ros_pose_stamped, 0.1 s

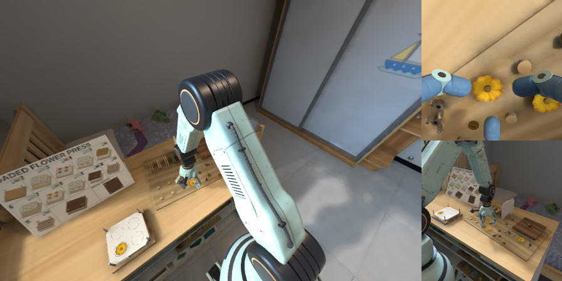R 422 1 49, -1 1 -100, 96 28 -1, 47, tips 0 -31 132, 27 16 133, -28 16 132. Base. Camera 37 160 751, 57 -43 -70, -60 -80 0
pose: {position: {x: 0.4225, y: 0.0012, z: 0.0487}, orientation: {x: -0.601, y: -0.799, z: -0.001, w: 0.008}}
gripper: {position: 0.0474}
thumb: {thumb_x: 0.0000, thumb_y: -0.0315, thumb_z: 0.1325}
index: {index_x: 0.0274, index_y: 0.0156, index_z: 0.1325}
middle: {middle_x: -0.0278, middle_y: 0.0161, middle_z: 0.1321}
base: {forward: 0.0000, left: 0.0000, turn_left: 0.000}

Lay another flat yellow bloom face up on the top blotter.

pose: {position: {x: 0.4259, y: -0.0127, z: 0.0467}, orientation: {x: -0.601, y: -0.799, z: 0.001, w: 0.004}}
gripper: {position: 0.0476}
thumb: {thumb_x: 0.0000, thumb_y: -0.0320, thumb_z: 0.1324}
index: {index_x: 0.0269, index_y: 0.0161, index_z: 0.1328}
middle: {middle_x: -0.0270, middle_y: 0.0158, middle_z: 0.1321}
base: {forward: -0.0002, left: 0.0001, turn_left: 0.000}
